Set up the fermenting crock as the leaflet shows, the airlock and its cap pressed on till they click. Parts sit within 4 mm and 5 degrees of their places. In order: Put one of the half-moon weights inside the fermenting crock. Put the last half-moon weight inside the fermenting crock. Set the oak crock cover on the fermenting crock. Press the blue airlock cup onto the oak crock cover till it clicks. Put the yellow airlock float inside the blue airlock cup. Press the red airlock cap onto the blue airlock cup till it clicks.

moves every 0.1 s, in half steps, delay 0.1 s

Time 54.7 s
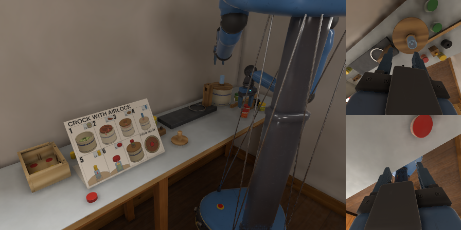C527 R615646568500600500596500529067e672604516 L586599656501600505600500493050e575562580

B455526496
B451528495
B449530495
B447530495
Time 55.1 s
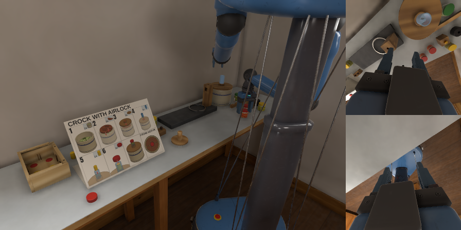C527 R608646547500600500596500528067e663604492 L579598636501600505600500491050e566562558

B447531495
B446531495
B446531495
B447530495
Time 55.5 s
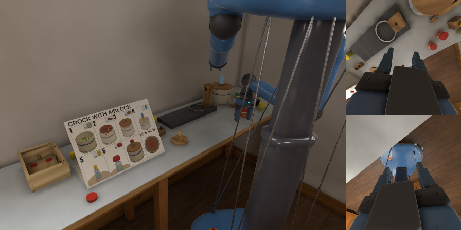C527 R598646522500600500596500526067e652604466 L571598611501600505599500490050e557562533

B448530495
B449529495
B452528496
B455526496
